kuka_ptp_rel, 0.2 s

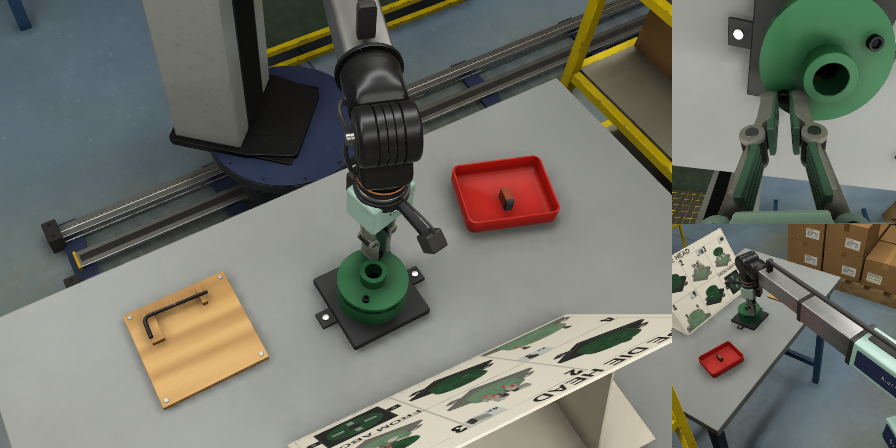R joints 67 91 191 191 0 -91 -33, 384 -772 74, 0 0 -100, -56 -83 0, 9. Torso joints 650. Base. Camera 460 -1328 944, -13 55 -83, 97 24 1

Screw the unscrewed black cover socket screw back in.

PTP_REL {A1 -0.24, A2 0.00, A3 -0.1, A4 -0.1, A5 -0.01, A6 -0.08, A7 25.51}
GRIP(0.0)
